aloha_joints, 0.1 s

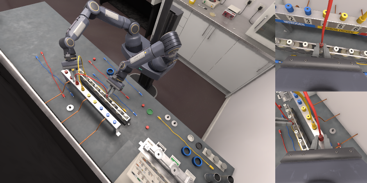R joints 19 58 42 62 -18 48 -58, 685 -85 176, 32 64 -70, 90 -44 1, 17. L joints -12 41 6 109 -112 34 114, 582 103 114, 70 5 -71, 7 -100 0, 11. Torso joints 522. Base. Camera 905 463 956, -49 -24 -84, -67 72 18
[-0.209, 0.723, 0.110, 1.902, -1.953, 0.600, 1.986, 0.10, 0.329, 1.005, 0.726, 1.082, -0.313, 0.843, -1.013, 0.15, 0.522, 0.000, 0.000, 0.000]

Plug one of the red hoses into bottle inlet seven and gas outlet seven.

[-0.208, 0.723, 0.112, 1.902, -1.966, 0.605, 1.996, 0.27, 0.332, 1.005, 0.727, 1.083, -0.313, 0.842, -1.016, 0.29, 0.522, 0.000, 0.000, 0.000]
